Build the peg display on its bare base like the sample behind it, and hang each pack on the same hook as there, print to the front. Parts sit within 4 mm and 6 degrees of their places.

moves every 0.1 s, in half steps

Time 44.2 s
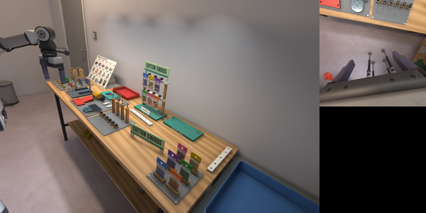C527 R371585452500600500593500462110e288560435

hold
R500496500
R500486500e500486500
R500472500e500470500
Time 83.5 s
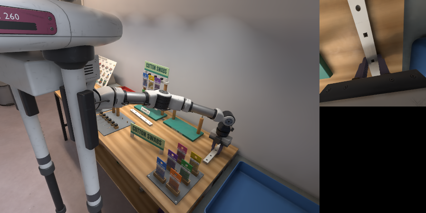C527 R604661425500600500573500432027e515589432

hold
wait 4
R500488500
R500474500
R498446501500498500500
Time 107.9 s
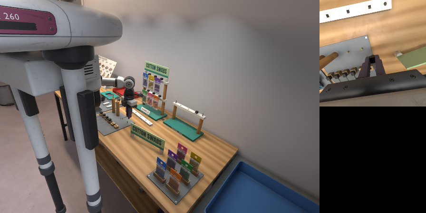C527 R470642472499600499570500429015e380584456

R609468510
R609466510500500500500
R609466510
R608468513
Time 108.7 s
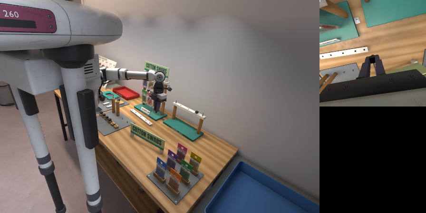C527 R515628477499600499570500429015e424577476

R608466516
R608466516
R609468517
R610470519
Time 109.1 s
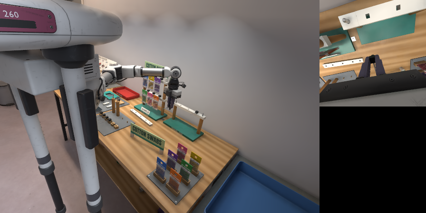C527 R537621480499600499570500428015e447571477

R609474517
R606480517
R599488514
R580500508500502500500
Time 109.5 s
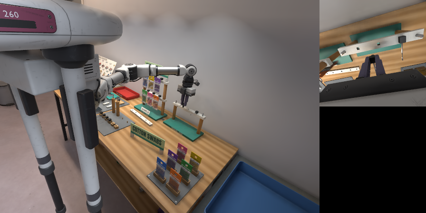C527 R556616482499600499570500428015e469568472

R557506503
R530508503
hold
hold
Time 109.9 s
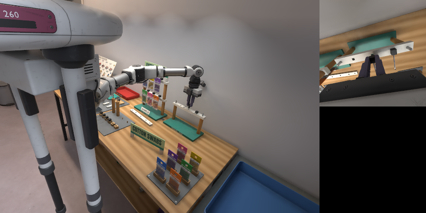C527 R567617483499600499569500428015e478568468

hold
hold
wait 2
R499500498502498499500
R497500500503498498500
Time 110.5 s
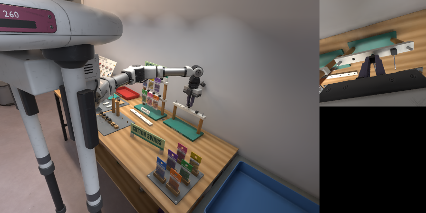C527 R567617483500600500570500428015e477568468

R497502500
R497506500
R499510498
R500512500
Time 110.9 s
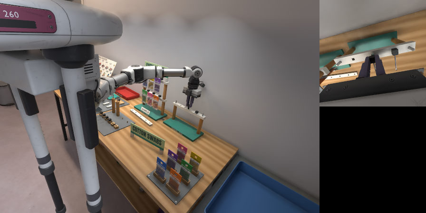C527 R566618483501600500570500428015e476569469

R502512499
R502514499
R502514499
R500512500
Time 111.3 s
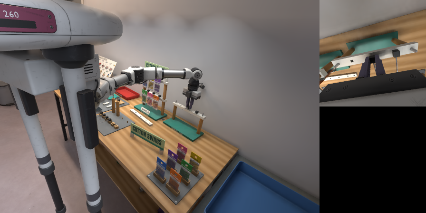C527 R566621483501600500570500428015e476570469

R500512500
R500510500
R500506500
R500502500
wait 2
R500502500500500500515
hold
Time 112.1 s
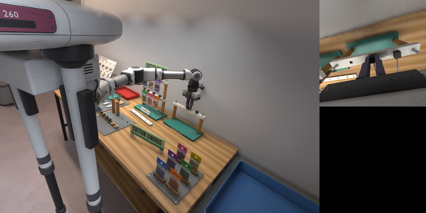C527 R566623483501600501570500428015e476571469

hold
hold
hold
hold
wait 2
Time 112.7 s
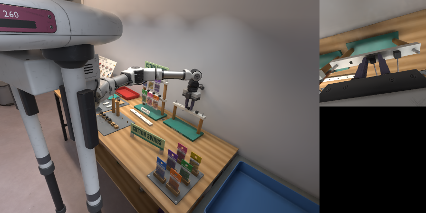C527 R566623483501600500570500428030e476571469

R500484500500500500504
R494470499
R466462498
R431468493
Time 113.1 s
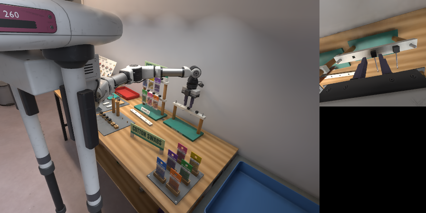C527 R562617482501600501570500428034e474568470

R404476493e399500534
R394486490
R389494490
R387500491
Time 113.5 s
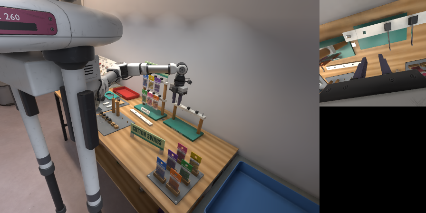C527 R543615481501600501570500428034e453568476

R387506491
R388512492
R389516494
R389520494500498500500
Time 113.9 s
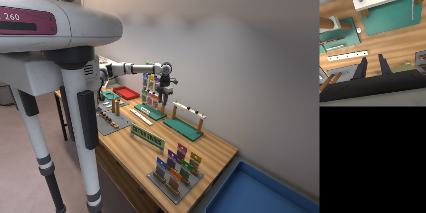C527 R518618479501600501570500428034e430570477

R389524494
R392528494e392526477
R393530496
R394534498
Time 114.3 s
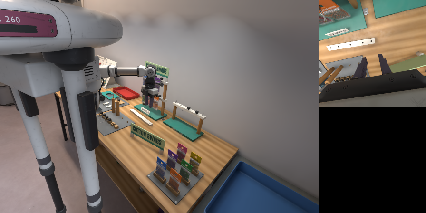C527 R496624478501600501570500429034e408575472

R394536498498500501500
R396538497
R397540498
R398542500
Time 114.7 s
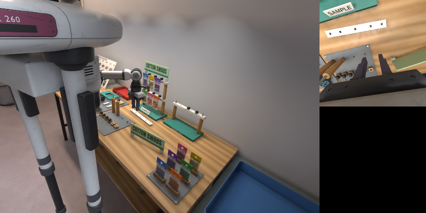C527 R474632478500600500570500429034e387579462

R397544498e413528428
R397544498e419526423
R398542500e424520419
R400542499e429516416
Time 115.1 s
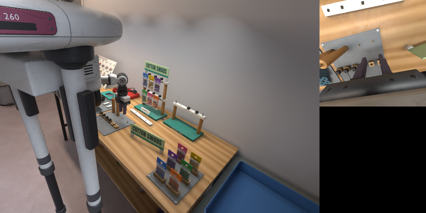C527 R453641478500600500570500429034e370584446

R403536499500498500500e439512416
R407532498e446506418
R424522498e459502433
R446512497e473500453
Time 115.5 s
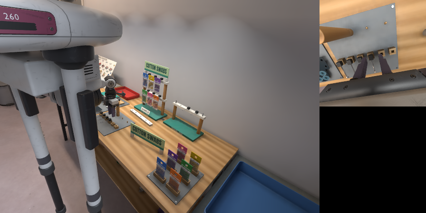C527 R436647477501600500571500430034e359586430

R472504498
hold
hold
R500500500
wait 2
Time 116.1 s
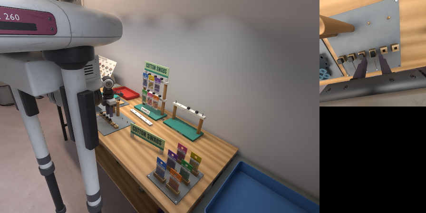C527 R433647477500600500571500430034e357586427

R500518500
R502538499
R502548499
R502542499
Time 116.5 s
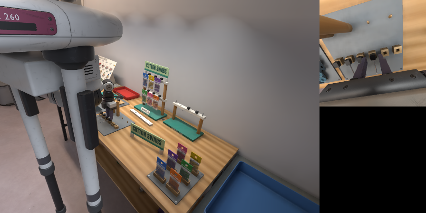C527 R433652477500600500571500430034e358589427

R500526500
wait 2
R500500500
R500500500500500500466
hold
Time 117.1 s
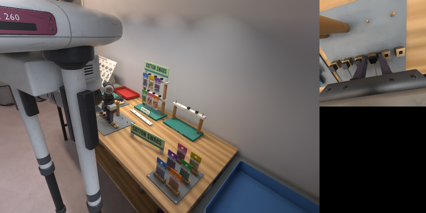C527 R433656477500600500571500430034e358590427

hold
hold
hold
hold
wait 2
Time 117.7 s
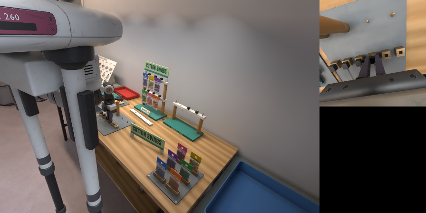C527 R433656477500600500571500430015e358590427

R500478500e500496500
R500454500e500482503
R497430500e497468502
R497420500e495458504
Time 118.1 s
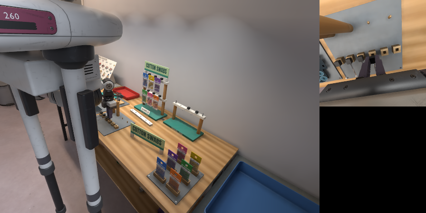C527 R433648477500600500571500430015e358587427

R498428501e499464506
R500446500e502474506
R500472500e502490503
hold
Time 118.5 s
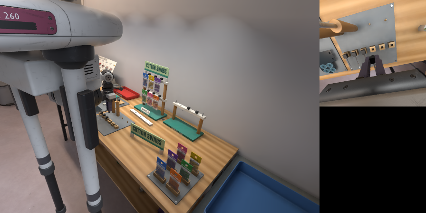C527 R433637477500600500571500430015e357581427

R500500500
hold
hold
B503506500
B508515500
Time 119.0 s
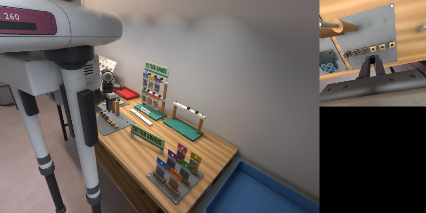C527 R432636478500600500571500430015e357581428

B514525500
B518531500
B520534500
B518532500
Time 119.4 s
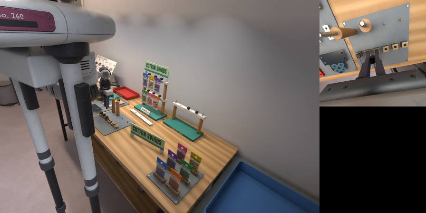C527 R424637490500600500571500430015e350581439

B514526500
B509516500
hold
R503498498501500502500
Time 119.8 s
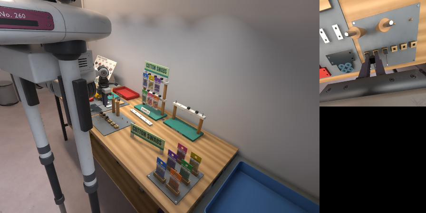C527 R421637496500600500571500430015e345581446

hold
R500500500
hold
hold
